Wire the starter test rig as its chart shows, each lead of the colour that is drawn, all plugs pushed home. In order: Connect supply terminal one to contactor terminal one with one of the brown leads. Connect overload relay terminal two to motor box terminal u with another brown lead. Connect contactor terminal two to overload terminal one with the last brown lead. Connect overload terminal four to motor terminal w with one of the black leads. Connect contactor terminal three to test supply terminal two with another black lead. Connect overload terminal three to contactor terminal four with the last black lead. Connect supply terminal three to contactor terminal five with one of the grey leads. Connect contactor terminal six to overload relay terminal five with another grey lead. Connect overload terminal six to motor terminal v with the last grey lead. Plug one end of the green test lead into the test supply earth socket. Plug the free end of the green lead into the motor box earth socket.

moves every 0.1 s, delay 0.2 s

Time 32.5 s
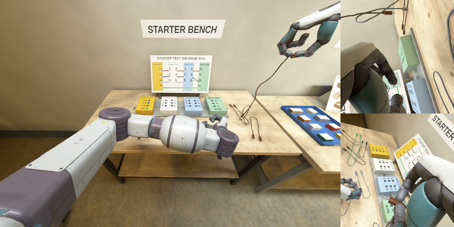C543 R617534367496600496420500561000t523544632i527570635m509556578e660541266 L554623369456542579414504450010t524464633i526420635m508446593e443586329 E500543

R501500500
hold
hold
hold
hold
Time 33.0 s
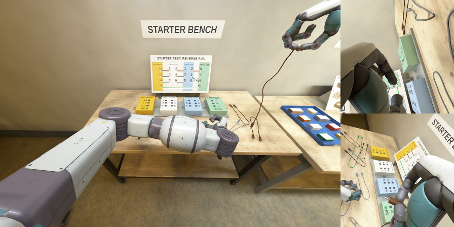C543 R617528366497600496419500559000t523544632i527570635m509556578e659539269 L554623369456542579414504450010t524464633i526420635m508446593e443586329 E500543

hold
hold
hold
hold
hold
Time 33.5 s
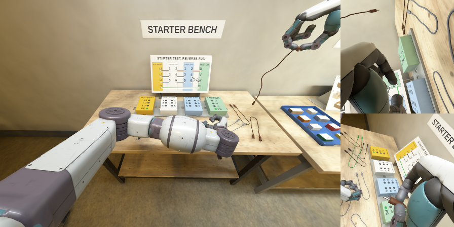C543 R617528366497600496419500559000t523544632i527570635m509556578e659539269 L554623369456542579414504450010t524464633i526420635m508446593e443585329 E500543

hold
hold
hold
hold
hold
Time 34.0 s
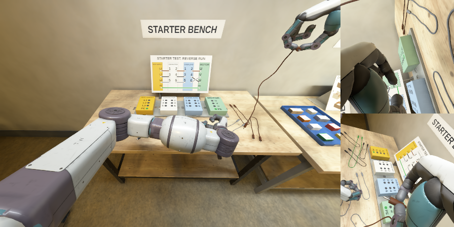C543 R617528366497600496419500559000t523544632i527570635m509556578e659539269 L554623369456542579414504450010t524464633i526420635m508446593e443586329 E500543

hold
hold
hold
hold
hold
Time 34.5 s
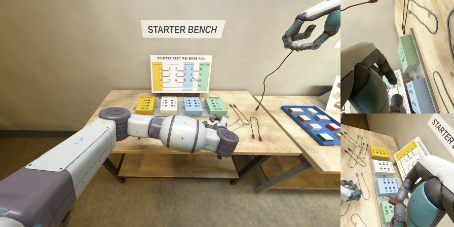C543 R617528366497600496419500559000t523544632i527570635m509556578e659539269 L554623369456542579414504450010t524464633i526420635m508446593e443586329 E500543

hold
hold
hold
hold
hold
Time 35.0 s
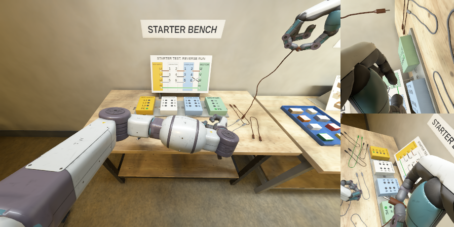C543 R617528366497600496419500559000t523544632i527570635m509556578e659539269 L554623369456542579414504450010t524464633i526420635m508446593e443586329 E500543

hold
hold
hold
hold
hold
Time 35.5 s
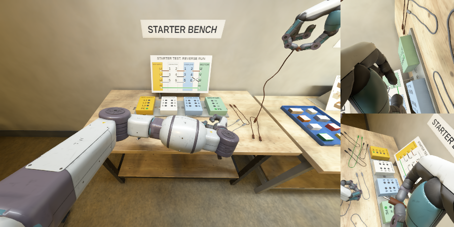C543 R617528366497600496419500559000t523544632i527570635m509556578e659539269 L554623369456542579414504450010t524464633i526420635m508446593e443586329 E500543

hold
hold
hold
hold
hold
